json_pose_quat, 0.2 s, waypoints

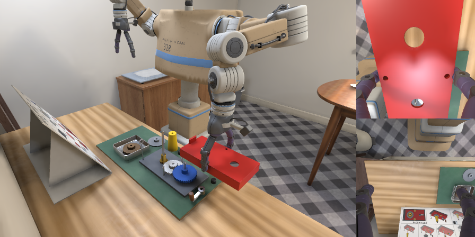R 288 -152 339, 0 0 -100, 0 100 0, 126, tips 0 -74 146, 0 74 147. L 383 485 135, 0 1 -100, 100 3 0, 100, tips 0 59 146, 0 -57 147. Base. Camera 801 765 522, -60 -65 -47, -73 68 0
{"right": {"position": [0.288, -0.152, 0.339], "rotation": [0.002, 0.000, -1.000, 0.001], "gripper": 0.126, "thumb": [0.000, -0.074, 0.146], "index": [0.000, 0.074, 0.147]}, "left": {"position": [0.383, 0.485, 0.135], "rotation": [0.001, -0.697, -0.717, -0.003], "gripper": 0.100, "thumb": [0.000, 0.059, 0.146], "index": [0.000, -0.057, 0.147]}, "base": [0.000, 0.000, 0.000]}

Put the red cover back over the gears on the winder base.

{"right": {"position": [0.288, -0.153, 0.338], "rotation": [0.002, 0.000, -1.000, -0.001]}, "left": {"position": [0.396, 0.441, 0.162], "rotation": [0.001, -0.698, -0.717, 0.001], "gripper": 0.085, "thumb": [0.000, 0.038, 0.146], "index": [0.000, -0.025, 0.145]}}
